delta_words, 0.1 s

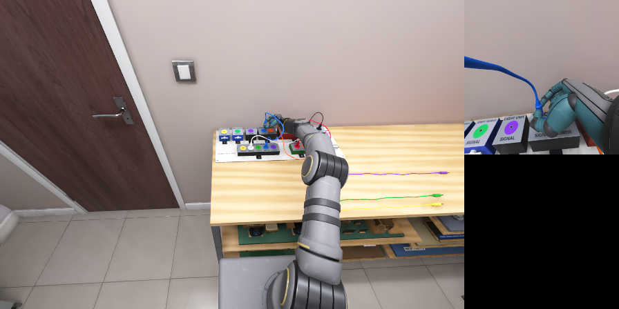R 155 563 728, -77 58 27, 32 -1 95, 3, tips 14 26 91, 16 46 92, 6 38 54. Base. Camera 646, 0 73 68, 100 0 0

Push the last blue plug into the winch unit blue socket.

R down 5 tipright 1 close 3t500504498i501495497m500500500 B500500500
